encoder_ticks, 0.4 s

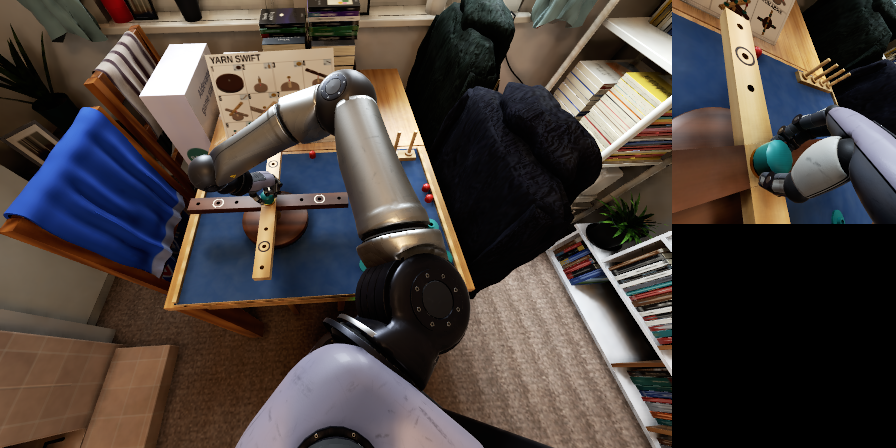R joints 111 40 47 97 83 92 -31, 489 -255 134, 1 0 -100, -12 -99 0, 25, tips 9 20 104, 20 58 105, 5 57 105, -8 36 47. Torso joints 749. Base. Head -52 59. Camera 93 -55 666, 32 -40 -86, -78 -62 0
3316,2508,2586,3150,2997,3093,1695,25,9,20,104,20,58,105,5,57,105,-8,36,47,749,0,0,2048,1460,2721

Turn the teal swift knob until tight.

3362,2526,2593,3166,3013,3125,1668,40,10,10,104,20,68,105,5,67,105,-8,35,49,750,0,0,2048,1460,2720
